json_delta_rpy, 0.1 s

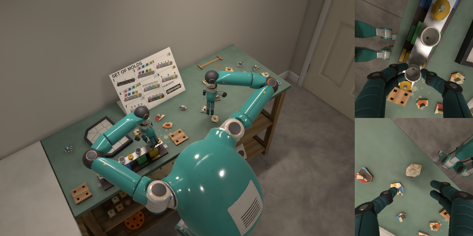R 287 -390 108, 0 -1 -100, -51 86 0, 67, tips 0 -43 145, 12 42 147, -12 42 147. L 392 8 105, -3 1 -100, 100 9 -3, 24, tips 0 21 145, 12 -20 146, -12 -20 146. Base. Camera -374 516 1354, 47 -45 -76, -75 -66 -7

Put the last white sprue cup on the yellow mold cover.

{"right": {"grip": 0.54}, "left": {"position": {"x": 0.0, "y": 0.1, "z": -2.4}, "grip": 0.07}}
